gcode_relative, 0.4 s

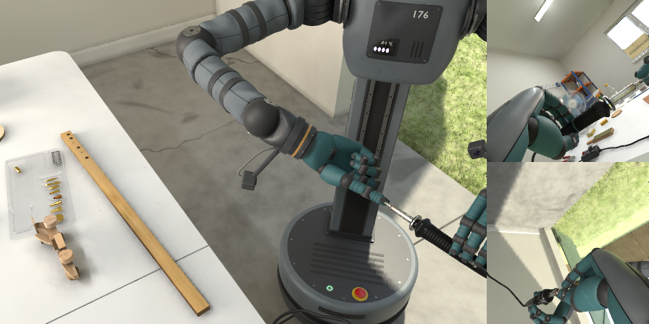R 492 -20 212, 60 80 1, -60 46 -65, 0, tips 15 41 124, 16 56 126, 7 44 65, -10 40 58, -21 40 52. L 576 96 219, 69 -44 -57, -45 37 -82, 15, tips 15 -31 124, 21 -61 125, 4 -61 126, -12 -60 121, -28 -57 109. Camera 1064 -104 771, -73 -17 -67, -22 98 0

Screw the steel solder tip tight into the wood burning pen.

T1 G91 G1 X0.4 Y-0.3 Z0.2 A19.9 B24.7 C4.7 S0.0
T1 M100 (middle) 0.1 1.1 -0.3
T1 M100 (ring) -1.1 0.7 -0.7
T2 G91 G1 X0.0 Y0.0 Z0.0 A0.0 B0.0 C0.0 S0.8
